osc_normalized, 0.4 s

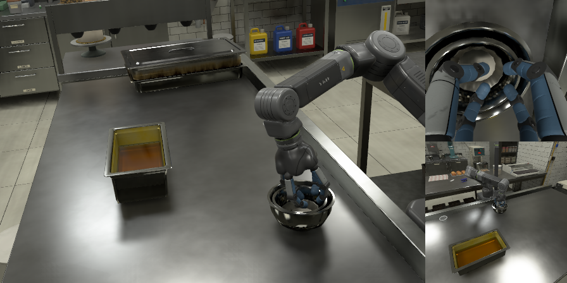R 410 -49 67, -29 4 -96, -59 78 21, 36, tips 0 -24 147, 24 0 147, 0 28 147, -24 -1 146. Camera 775 889 684, -14 -90 -42, -98 18 -7

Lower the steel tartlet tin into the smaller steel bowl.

[-0.017, -0.021, 0.074, -0.123, 0.170, 0.021, 0.86, 0.000, 0.072, 0.004, -0.072, -0.001, 0.000, 0.000, -0.097, -0.003, 0.079, 0.002, 0.001]
